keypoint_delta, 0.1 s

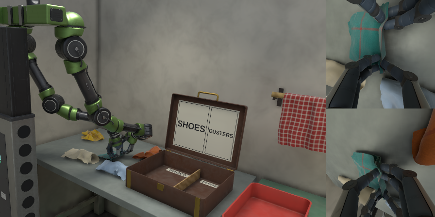R -223 707 1729, -43 89 13, 73 43 -52, 0, tips 0 -10 144, 12 8 145, -12 5 147. L -278 709 1655, -18 92 34, 77 34 -54, 0, tips 0 8 144, 12 -10 147, -12 -7 145. Base. Camera 1532, 1 23 97, 100 -5 0

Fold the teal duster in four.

R512508492501500501501500501t500510496i500495498m500489495 L512508491499500499499500499t500491496i500512495m500506498 B500500500
